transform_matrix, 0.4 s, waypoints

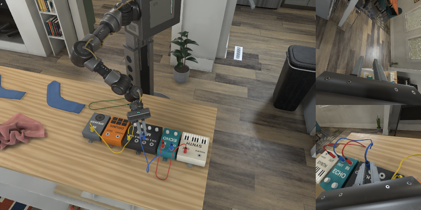R 586 -589 105, 74 -38 -56, -46 -89 0, 12. L 485 468 388, 75 -19 -64, 30 -76 58, 28. Base. Camera 1155 -1055 1058, -50 49 -71, 70 71 0
right matrix: 0.493 -0.462 0.737 0.586 -0.260 -0.887 -0.382 -0.589 0.830 -0.003 -0.557 0.105; gripper: 0.012
left matrix: 0.592 0.304 0.746 0.485 0.624 -0.759 -0.186 0.468 0.509 0.576 -0.639 0.388; gripper: 0.028
base: 0.000 0.000 0.000

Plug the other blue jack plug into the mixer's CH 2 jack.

right matrix: 0.492 -0.461 0.738 0.585 -0.270 -0.887 -0.374 -0.587 0.828 -0.015 -0.561 0.073; gripper: 0.000
left matrix: 0.592 0.304 0.746 0.486 0.624 -0.759 -0.186 0.468 0.509 0.576 -0.639 0.387
base: 0.000 0.000 0.001
